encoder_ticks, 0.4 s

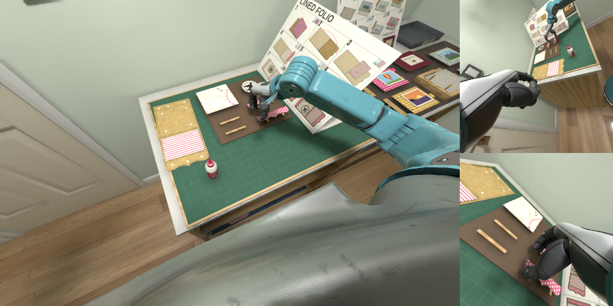R joints 29 53 -28 118 36 -76 39, 489 -296 77, -1 0 -100, 100 2 -1, 45, tips 15 16 124, 21 76 126, 4 77 125. L joints 52 93 -25 120 117 -71 -26, 380 340 295, 0 -1 -100, -58 82 0, 0, tips 32 -78 94, 29 -110 121, 5 -40 64. Torso joints 293. Base. Camera 135 -28 531, 46 -21 -86, -41 -91 0
2383,2649,1727,3394,2456,1188,2495,45,15,16,124,21,76,126,4,77,125,2640,3104,1759,3410,3383,1236,1755,0,32,-78,94,29,-110,121,5,-40,64,293,0,0,2048

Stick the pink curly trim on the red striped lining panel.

2323,2730,1781,3322,2527,1308,2427,44,15,18,124,21,76,126,4,76,125,2640,3105,1759,3410,3383,1235,1755,0,32,-78,94,29,-110,121,5,-40,64,293,0,0,2048
